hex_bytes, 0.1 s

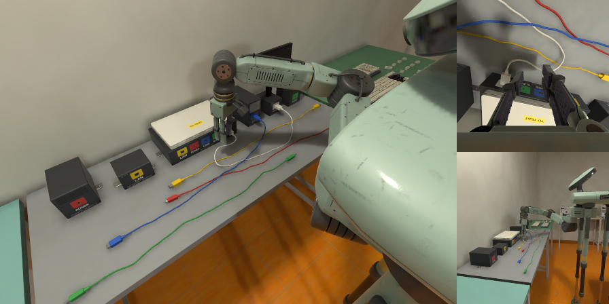R -42 499 648, -6 100 5, -59 0 -81, 35. Base. Camera 591, -4 67 74, 100 6 0

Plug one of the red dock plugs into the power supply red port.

7ED8C88027D87F872CB4F800800800
